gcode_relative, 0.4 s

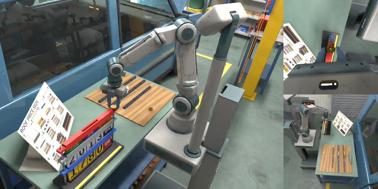R 352 245 1128, 0 0 -100, -97 -24 0, 37. Base. Camera -256 1067 1905, 40 -72 -56, -84 -53 9

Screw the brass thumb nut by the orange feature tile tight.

G91 G1 X-0.1 Y-0.6 Z-0.3 A0.0 B0.0 C0.2 S0.0
